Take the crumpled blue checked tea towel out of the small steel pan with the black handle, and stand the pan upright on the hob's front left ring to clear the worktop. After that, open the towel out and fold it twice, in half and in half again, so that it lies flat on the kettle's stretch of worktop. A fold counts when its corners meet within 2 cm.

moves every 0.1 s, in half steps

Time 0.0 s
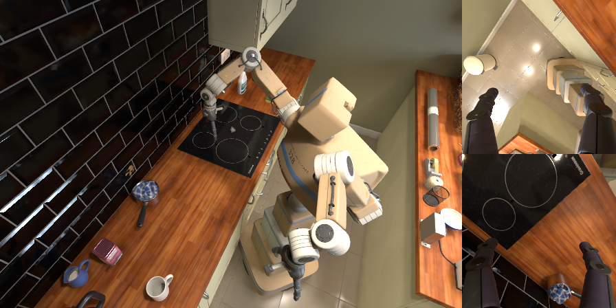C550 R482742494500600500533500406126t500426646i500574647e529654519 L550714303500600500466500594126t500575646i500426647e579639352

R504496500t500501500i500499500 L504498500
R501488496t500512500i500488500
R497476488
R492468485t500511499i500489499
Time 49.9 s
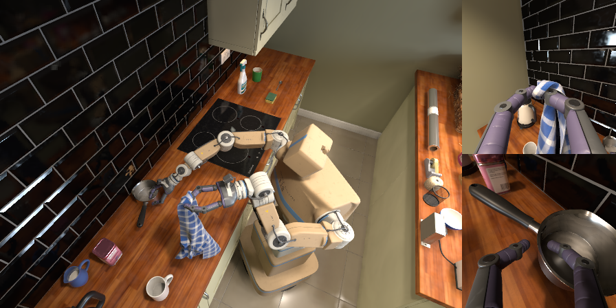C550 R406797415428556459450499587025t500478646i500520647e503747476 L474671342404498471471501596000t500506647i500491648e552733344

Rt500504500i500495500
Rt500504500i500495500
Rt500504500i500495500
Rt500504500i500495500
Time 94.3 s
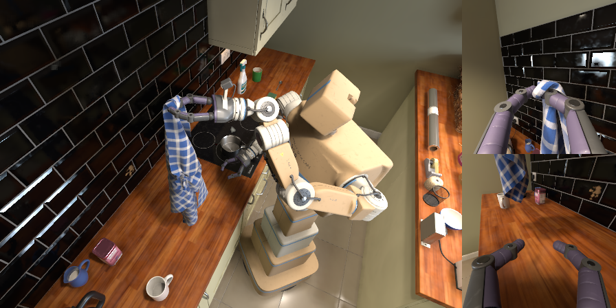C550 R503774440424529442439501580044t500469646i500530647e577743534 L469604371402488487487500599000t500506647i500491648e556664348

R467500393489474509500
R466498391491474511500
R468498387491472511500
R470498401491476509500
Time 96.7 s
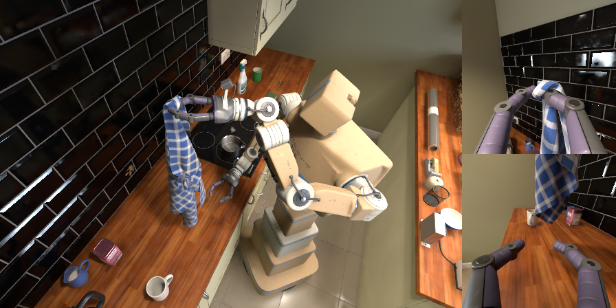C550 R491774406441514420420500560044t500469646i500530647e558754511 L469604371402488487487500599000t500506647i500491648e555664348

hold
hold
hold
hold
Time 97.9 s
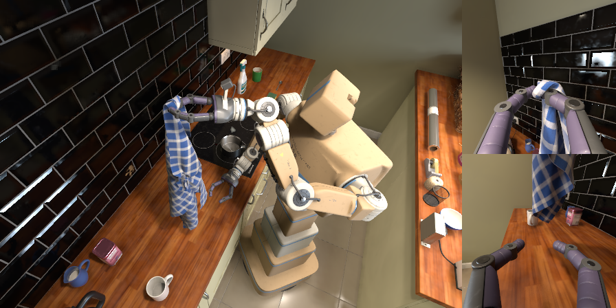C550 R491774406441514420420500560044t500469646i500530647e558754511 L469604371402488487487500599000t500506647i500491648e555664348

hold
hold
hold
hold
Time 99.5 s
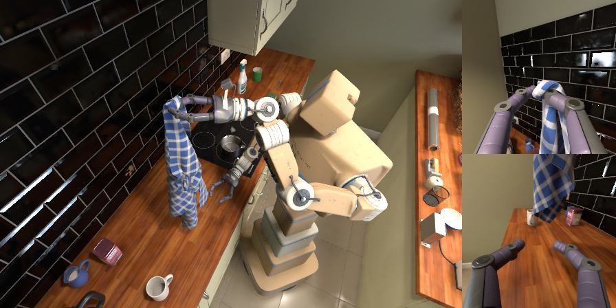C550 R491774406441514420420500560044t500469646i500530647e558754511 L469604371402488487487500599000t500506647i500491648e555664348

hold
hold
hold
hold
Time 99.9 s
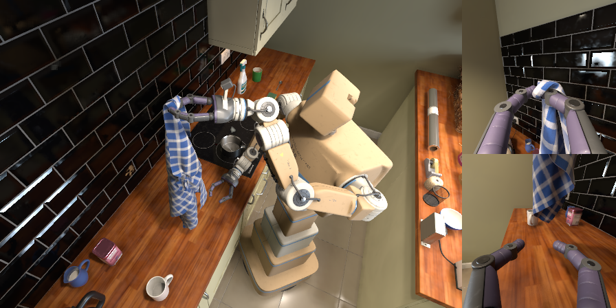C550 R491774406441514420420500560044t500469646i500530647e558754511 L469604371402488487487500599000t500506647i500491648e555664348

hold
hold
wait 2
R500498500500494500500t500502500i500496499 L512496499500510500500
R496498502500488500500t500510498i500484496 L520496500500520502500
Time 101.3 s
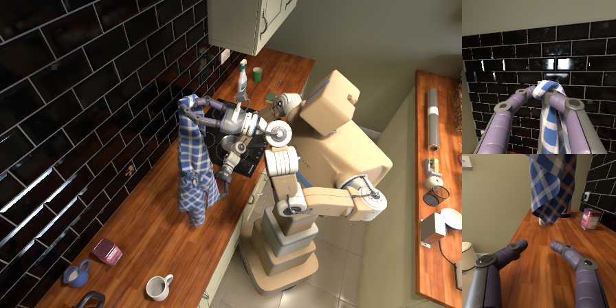C550 R487775408461514409408500539035t500474646i500525646e546747516 L478603372405483526527499596000t500506647i500491648e553672346

R493498505500484500500 L526494499500528502500e504490487
R493500505500484500500 L524494501500528502500
R492498503502484502500 L524494499502526504500
R492498503502484502500 L524496499502526504500
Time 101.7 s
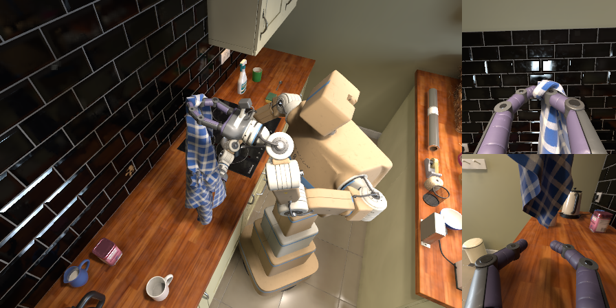C550 R485775409472514405404500529035t500474646i500526646e541744516 L482602373412481544545499589000t500506647i500492648e554670344

R492498503500484500500 L524496499500528502500
R492498503500484500500 L524494499500528502500
R492498503500482500500 L524494499500528504500
R493500505500484500500 L524496499500526504500
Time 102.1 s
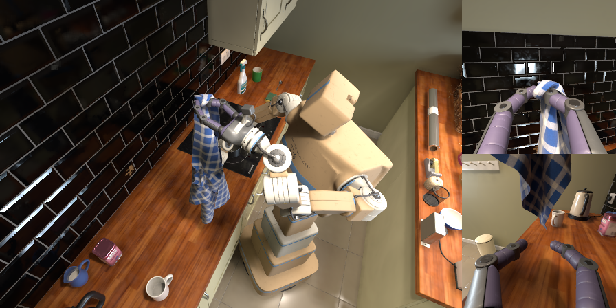C550 R483776410483514402401500517035t500474646i500526646e535741514 L486602374423479560562499578000t500506647i500492648e555667341

R494498503500488500500 L520496500500522502500
R498498502502490500500 L518496498502518502500
R500496500 L514496498
R502496500500498500500 L508498499500504500500
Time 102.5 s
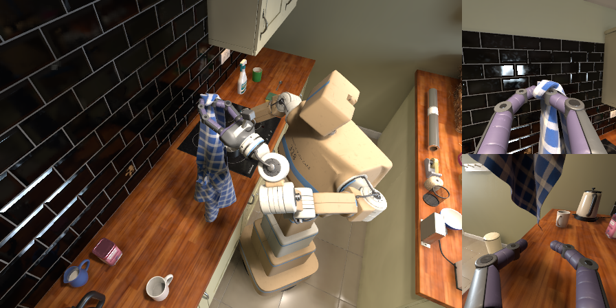C550 R482776410490514402401500510035t500474646i500526646e531739512 L489601374432477569571500570000t500506647i500492648e557664338

L506498499
hold
hold
hold
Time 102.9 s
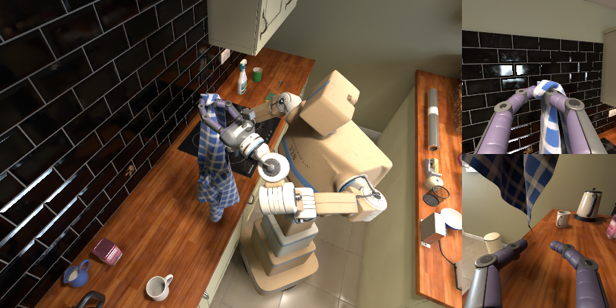C550 R482776410490514401400500510035t500474646i500526646e531739511 L489601374432478570572500570000t500506647i500492648e557664337

hold
hold
hold
hold
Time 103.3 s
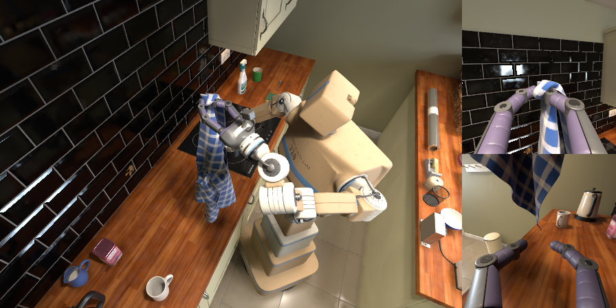C550 R482776410490514401400500510035t500474646i500526646e531739511 L489601374432478570572500570000t500506647i500492648e557664337

hold
hold
hold
hold
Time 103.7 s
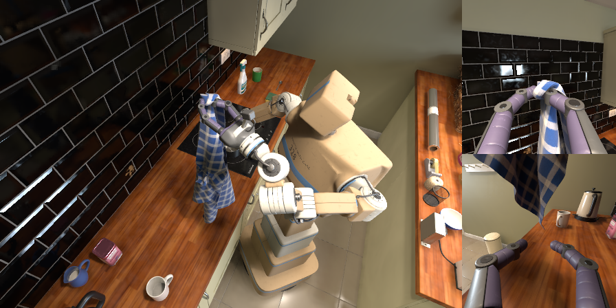C550 R482776410490514401400500510035t500474646i500526646e531739511 L489601374432478570572500570000t500506647i500492648e557664337

hold
hold
hold
hold
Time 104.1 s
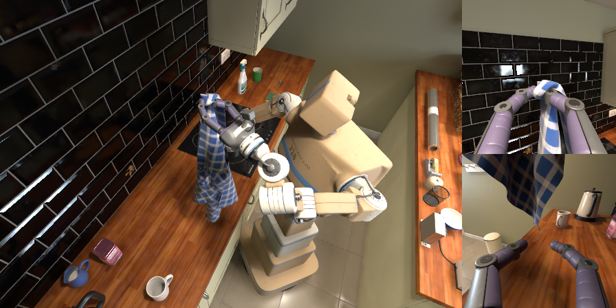C550 R482776410490514401400500510035t500474646i500526646e531739511 L489601374432478570572500570000t500506647i500492648e557664337

hold
hold
hold
hold
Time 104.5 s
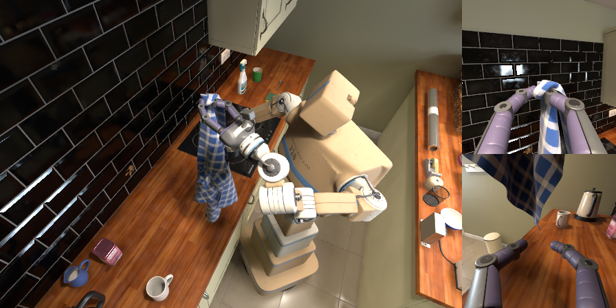C550 R482776410490514401400500510035t500474646i500526646e531739511 L489601374432478570572500570000t500506647i500492648e557664337

hold
hold
hold
hold
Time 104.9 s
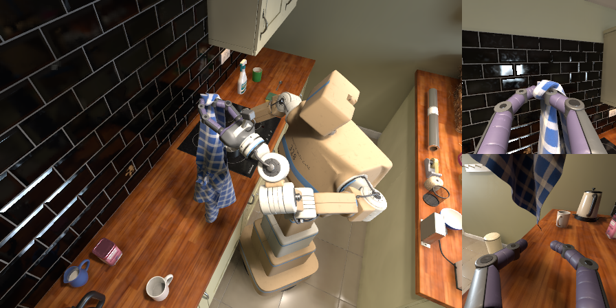C550 R482776410490514401400500510035t500474646i500526646e531739511 L489601374432478570572500570000t500506647i500492648e557664337

hold
hold
hold
hold
hold
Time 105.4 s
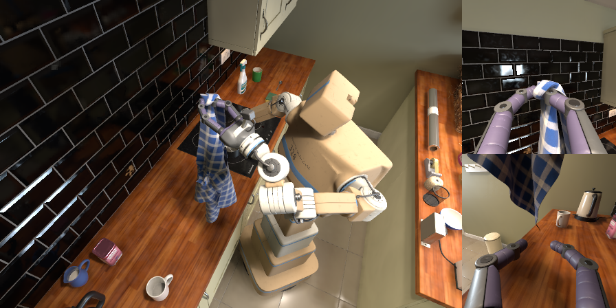C550 R482776410490514401400500510035t500474646i500526646e531739511 L489601374432478570572500570000t500506647i500492648e557664337

hold
hold
hold
hold
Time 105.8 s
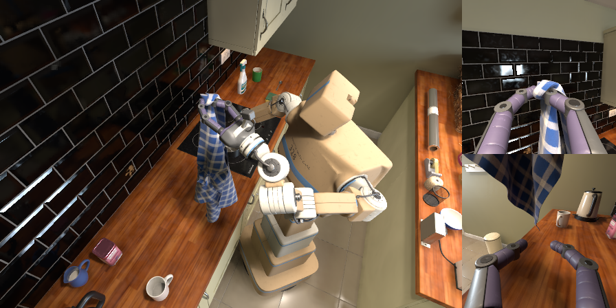C550 R482776410490514401400500510035t500474646i500526646e531739511 L489601374432478570572500570000t500506647i500492648e557664337

hold
hold
hold
hold
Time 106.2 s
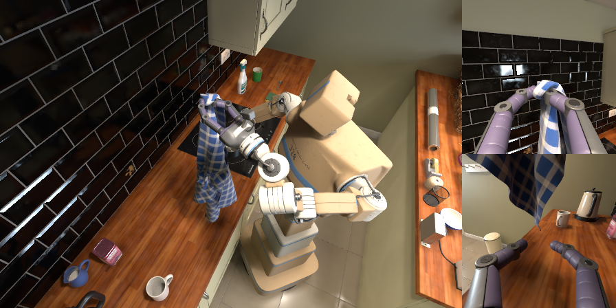C550 R482776410490514401400500510035t500474646i500526646e531739511 L489601374432478570572500570000t500506647i500492648e557664337

hold
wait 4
R500498482
R498500464
R498502454500498500500
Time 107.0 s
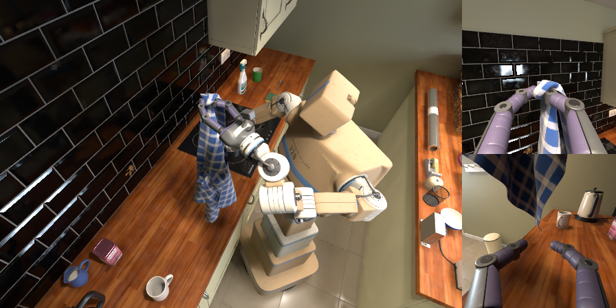C550 R481776406491514401400500510035t500474646i500526646e530740508 L489601374432478570572500570000t500506647i500492648e557664337

R498502454
R498502454
R496502454
R496502454
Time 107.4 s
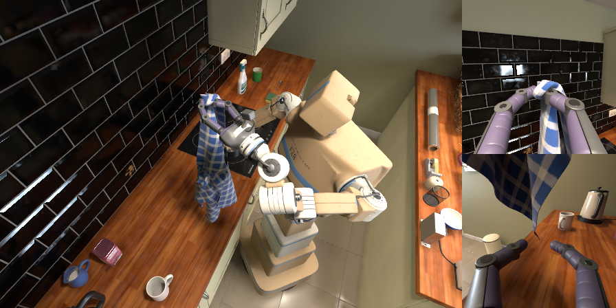C550 R480778396491513401400500509035t500474646i500526646e527741500 L489601374432478570572500570000t500506647i500492648e557664337

R496500454
R498502454
R498502454
R499502458502498500500
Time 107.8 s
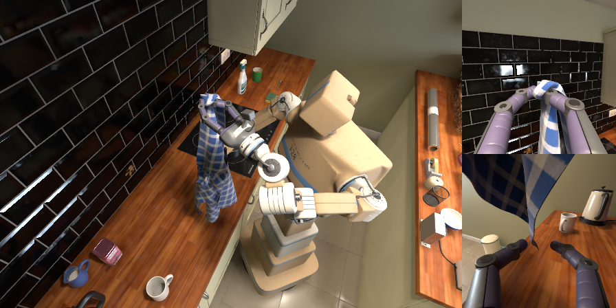C550 R479779386492513401400500508035t500474646i500526646e526741490 L489601374432478570572500570000t500506647i500492648e557664337

R498500464
R502498480
R503496494
hold
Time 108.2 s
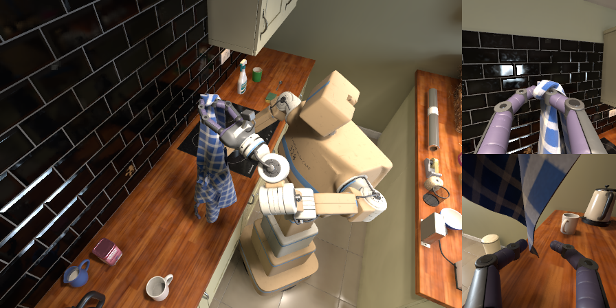C550 R478779383492514401400500508035t500474646i500526646e524740484 L489601374432478570572500570000t500506647i500492648e557664337

hold
hold
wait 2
R504496501
hold
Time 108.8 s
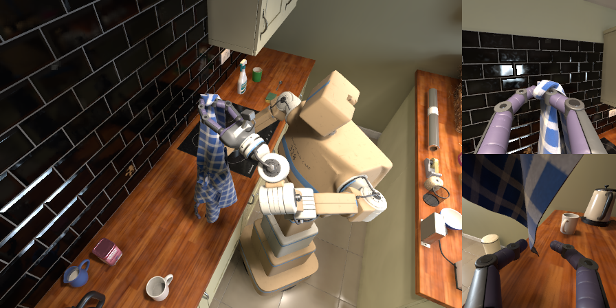C550 R478779383492514401400500508035t500474646i500526646e524740484 L489601374432478570572500570000t500506647i500492648e557664337

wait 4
Rt500504500i500496500
Rt500505500i500495500
hold
Rt500505500i500495500
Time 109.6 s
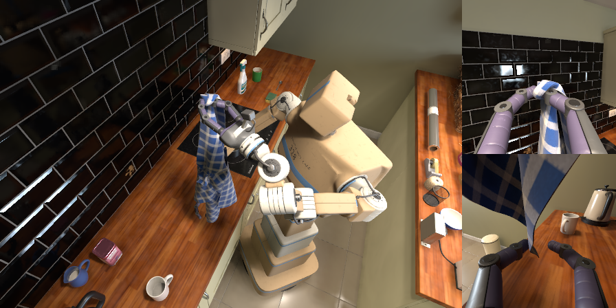C550 R478779383492514401400500508026t500479646i500521646e524740484 L489601374432478570572500570000t500506647i500492648e557664337

Rt500504500i500495500
Rt500504500i500495500
Rt500504500i500495500
Rt500504500i500495500
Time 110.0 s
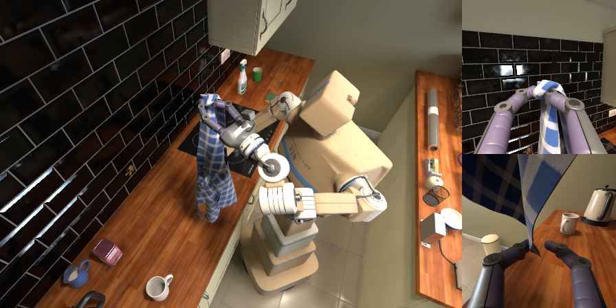C550 R478779383492514401400500508015t500484646i500516647e524740484 L489601374432478570572500570000t500506647i500492648e557664337

Rt500504500i500495500
Rt500505500i500495500
Rt500505500i500495500
Rt500505500i500495500
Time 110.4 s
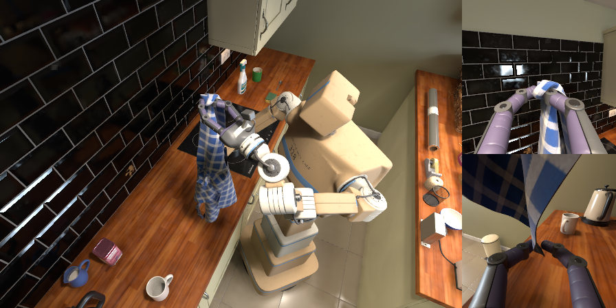C550 R478779383492514401400500508004t500489646i500510647e524740484 L489601374432478570572500570000t500506647i500492648e557664337

Rt500505500i500495500
Rt500505500i500495500
Rt500505500i500495500
Rt500506499i500493499
Rt500505499i500495499
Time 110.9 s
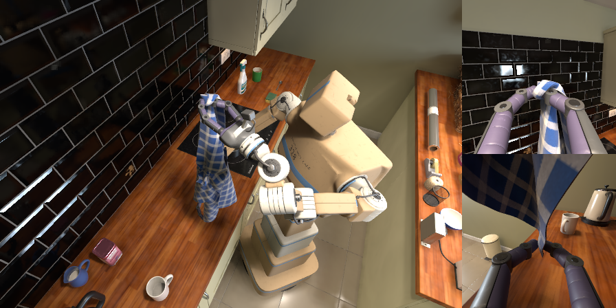C550 R478779383492514401400500508000t500492648i500508648e524740484 L489601374432478570572500570000t500506647i500492648e557664337

Rt500512494i500483492
Rt500521488i500470482
Rt500529482i500460472
Rt500528483
hold
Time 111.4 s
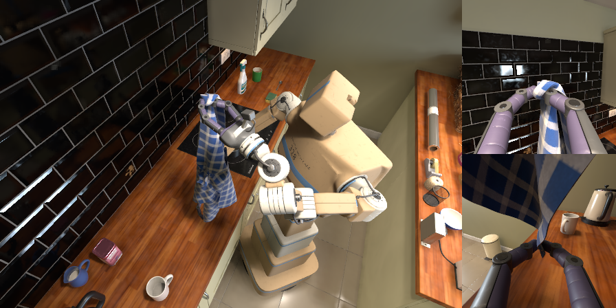C550 R478779383492514401400500508000t500494646i500508648e524740484 L489601374432478570572500570000t500506647i500492648e557664337

hold
hold
Ri500461473
hold
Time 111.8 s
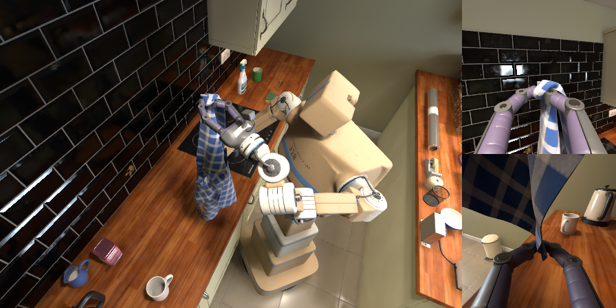C550 R478779383492514401400500508000t500496645i500507647e524740484 L489601374432478570572500570000t500506647i500492648e557664337

Rt500524485
hold
hold
hold
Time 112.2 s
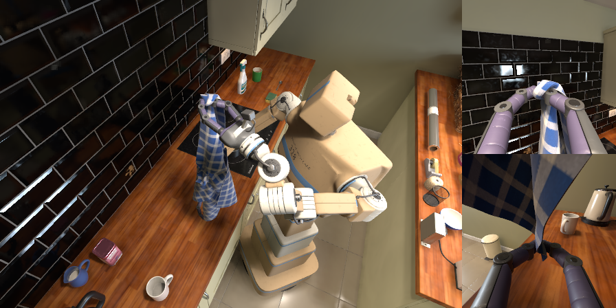C550 R478779383492514401400500508000t500496646i500507647e524740484 L489601374432478570572500570000t500506647i500492648e557664337

hold
hold
hold
hold
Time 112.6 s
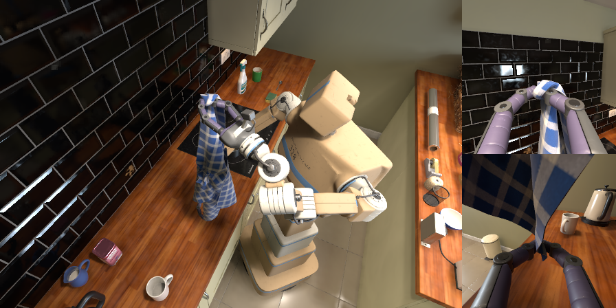C550 R478779383492514401400500508000t500496646i500507647e524740484 L489601374432478570572500570000t500506647i500492648e557664337

hold
hold
hold
hold
hold
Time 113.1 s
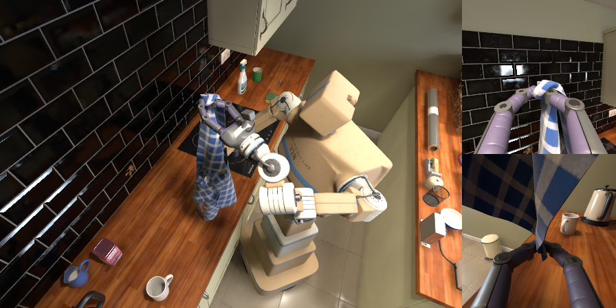C550 R478779383492514401400500508000t500496646i500507647e524740484 L489601374432478570572500570000t500506647i500492648e557664337

hold
hold
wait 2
Re492490499
Re488484501
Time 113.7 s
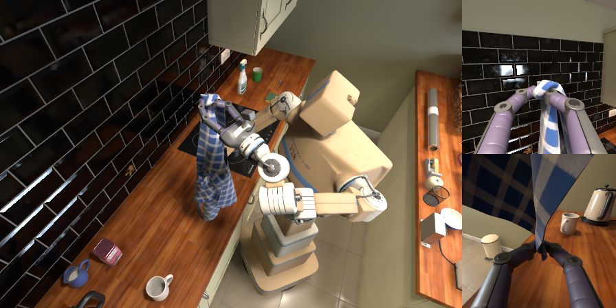C550 R478779383492514401400500508000t500496646i500507647e524739485 L489601374432478570572500570000t500506647i500492648e557664337

Re486484502
Re488486498
Re487484496
R501492506500504500500 L503498496500498500500
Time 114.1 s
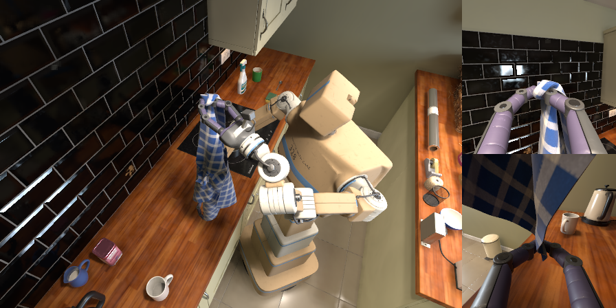C550 R478779383492514401400500508000t500496646i500507647e521736486 L489601374432478570571500570000t500506647i500492648e557664337

R495480521500514500500e494490533 L500506482500490500500
R489468538502524500500e498490563 L498512466500482498500
R484456552502532500500e506490578 L494518454498478496500
R481448561502538500500e512490579 L491520447497474494500
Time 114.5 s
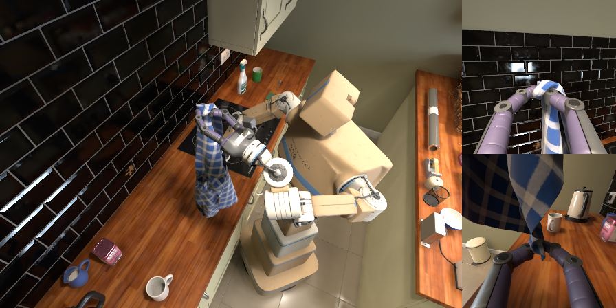C550 R474772392474516405404501527000t500496646i500506647e521734499 L487605366423480560562499579000t500506647i500492648e556667336

R481446561502538500500 L489520445497472494500
R481448559502538500500 L489522443497470494500
R479448559502540500500 L489524441497470494500
R477446559502540498500 L489524443497472494500
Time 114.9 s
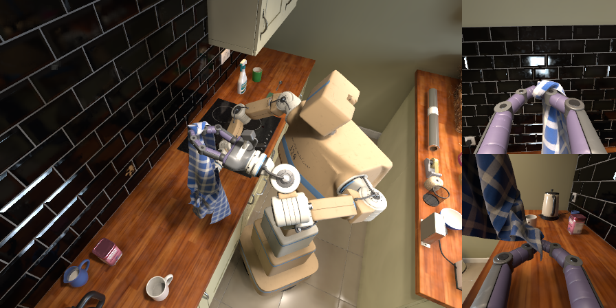C550 R469762405449518416415501552000t500496646i500506647e525732512 L483610354411484543544499590000t500506647i500492648e555671334

R477444555502540498500 L489526447497472494500
R478444549502540500500 L492528449497470494500
R477440545504540500500e499492508 L492532451497470494500
R477434543502540500500e492490501 L492536453497472494500
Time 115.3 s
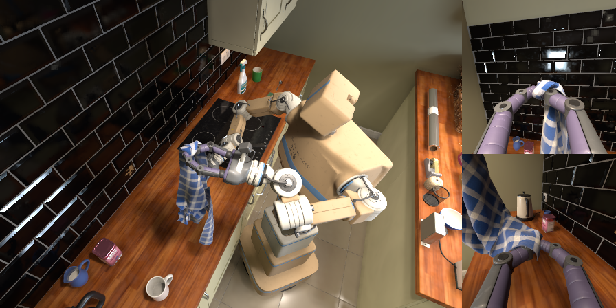C550 R463750416428521434433500574000t500495646i500506647e527730518 L480617343404489524525500597000t500506647i500492648e555677332

R473422544500536504500 L492546451499476494500
R469414542499534506500 L491556447499480492500
R466402538497534508500 L491566447499482490500
R466394532497532510500 L494574448501482490500
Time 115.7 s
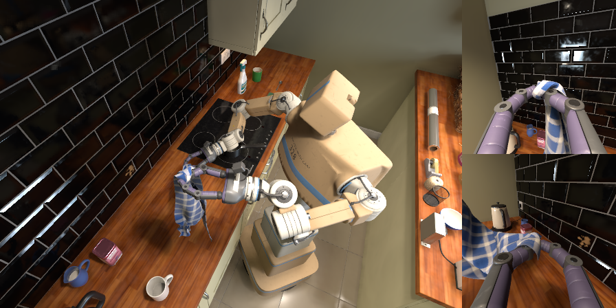C550 R456732425413517453452499588000t500495646i500506647e525728517 L477630332401495510510499599000t500506647i500491648e554686330

R465388526497532510500e469486458 L494580454501482490500
R464386523495532511500e458480441 L495584458501482490500
R468386518495532511500e448468422 L497584462499484490500
R473394513497530508500e443450410 L498580466499484490500
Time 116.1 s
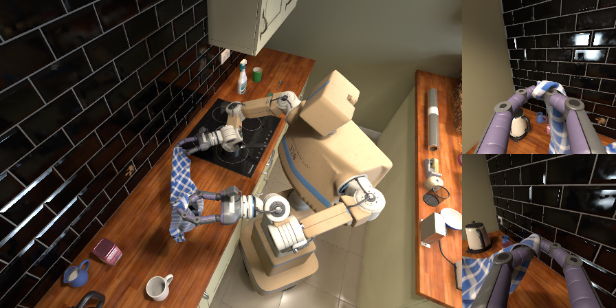C550 R448709431404509473472499596000t500495646i500506647e517723507 L475648323400502498498499600000t500506647i500491648e556700328

R484420504499522506500e446428422 L501558476501488492500
R495444495499516504500e449388448 L504540485501492494500
R498454498499514504500e458356469 L505530491500494496500
R495452509499514504500e471366479 L503530494500494496500
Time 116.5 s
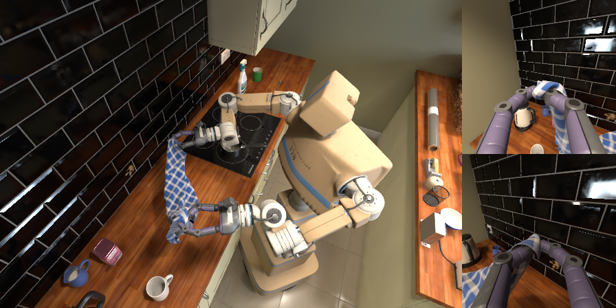C550 R445698431402506483483500599000t500495646i500506647e506701496 L474658319401506492492499600000t500506647i500491648e558708327

R497452508499514504500e490406481 L503530494500494496500
R502434500499512504500e496446486 L502548488501494494500
R503410496501510506500e499488492 L500580482501496490500
R506386487499504506500e498512480 L500596482501498488500
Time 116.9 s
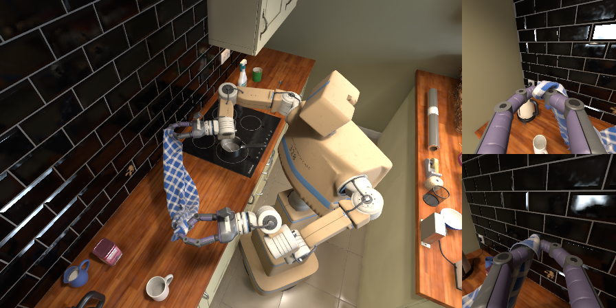C550 R444682431400502491491500600000t500495646i500506647e505686494 L473671317401512488488500599000t500506647i500491648e561716325

R510382481499498506500e496528464 L502606486501500488500
R515384476499496506500e496522452 L503610492502502488500
R519386471501494508500e497514442 L505608495502502486500
R524386465499494508500e500498436 L504608501502502486500
